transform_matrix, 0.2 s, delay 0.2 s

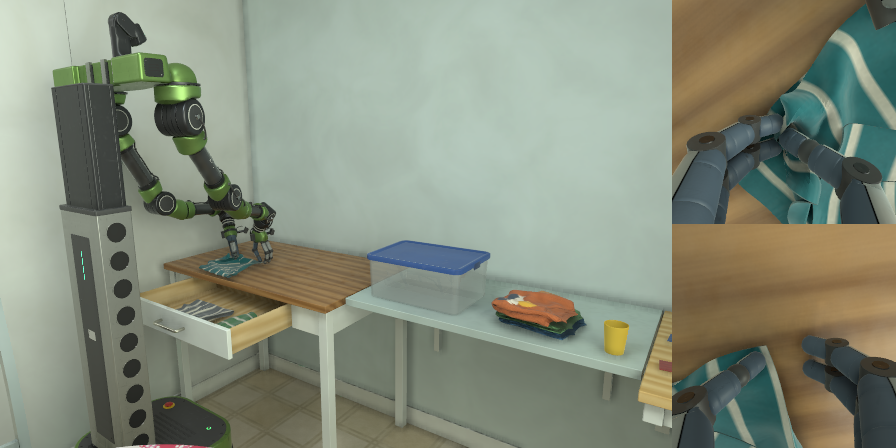R 633 25 800, 8 -8 -99, -6 -100 8, 31, tips 0 -25 146, 12 24 146, -12 23 146. L 589 167 805, 17 -1 -99, -61 -79 -10, 0, tips 0 5 141, 12 -9 145, -12 -8 145. Base. Camera -866 -1597 1400, 77 61 -20, 62 -79 -2
right matrix: 0.995 -0.059 0.081 0.633 -0.052 -0.995 -0.083 0.025 0.086 0.078 -0.993 0.800; gripper: 0.031; thumb: 0.000 -0.025 0.146; index: 0.012 0.024 0.146; middle: -0.012 0.023 0.146
left matrix: 0.775 -0.608 0.172 0.589 -0.617 -0.787 -0.005 0.167 0.138 -0.102 -0.985 0.805; gripper: 0.000; thumb: 0.000 0.005 0.141; index: 0.012 -0.009 0.145; middle: -0.012 -0.008 0.145
base: 0.000 0.000 0.000

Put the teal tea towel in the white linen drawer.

right matrix: 0.993 -0.079 0.085 0.629 -0.073 -0.995 -0.073 0.021 0.090 0.066 -0.994 0.822; middle: -0.012 0.024 0.146
left matrix: 0.765 -0.612 0.203 0.590 -0.624 -0.781 -0.004 0.169 0.161 -0.124 -0.979 0.809; thumb: 0.000 -0.011 0.132; index: 0.012 0.006 0.138; middle: -0.012 0.007 0.137
